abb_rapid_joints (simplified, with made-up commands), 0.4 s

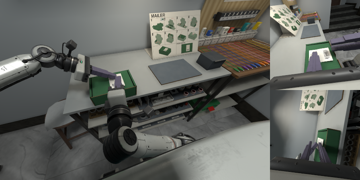R joints 18 2 -64 130 123 97 -46, 449 -49 115, 97 -15 -20, -21 0 -98, 29. L joints 85 33 -89 83 -50 50 -58, 532 -32 88, 1 -82 -57, -100 -1 0, 0. Torso joints 221. Base. Head -18 49. Camera 143 -24 407, 62 -20 -76, -31 -95 0
T_ROB_R: MoveAbsJ [17.5,1.6,-64.3,130.2,122.6,97.5,-45.8], v10, fine, tool0;
T_ROB_R: g_MoveTo 29.4;
T_ROB_L: MoveAbsJ [85.2,33.3,-88.5,82.6,-49.8,49.7,-57.7], v10, fine, tool0;
T_ROB_L: g_MoveTo 0.0;
Set_torso [221.4];
Set_base [0.0,0.0,0.0];
Set_head [-17.9,49.1];

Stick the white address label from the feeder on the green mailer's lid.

T_ROB_R: MoveAbsJ [20.4,-0.7,-53.3,136.2,129.5,97.3,-57.8], v200, fine, tool0;
T_ROB_R: g_MoveTo 39.5;
T_ROB_L: MoveAbsJ [87.2,38.5,-92.3,95.3,-52.8,43.3,-51.2], v150, fine, tool0;
Set_torso [220.3];
